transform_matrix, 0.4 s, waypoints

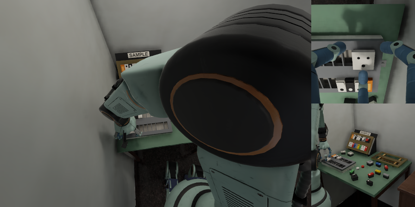R 203 371 70, -2 0 -100, 26 97 -1, 62, tips 0 -39 147, 34 19 147, -33 19 147. Base. Camera 42 219 666, 49 7 -87, 13 -99 0
matrix: -0.965 0.261 -0.017 0.203 0.261 0.965 -0.004 0.371 0.016 -0.009 -1.000 0.070; gripper: 0.062; thumb: 0.000 -0.039 0.147; index: 0.034 0.019 0.147; middle: -0.033 0.019 0.147
base: 0.000 0.000 0.000

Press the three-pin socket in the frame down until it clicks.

matrix: -0.967 0.253 -0.004 0.186 0.253 0.967 -0.004 0.367 0.003 -0.005 -1.000 0.057; thumb: 0.000 -0.040 0.147; middle: -0.034 0.020 0.147
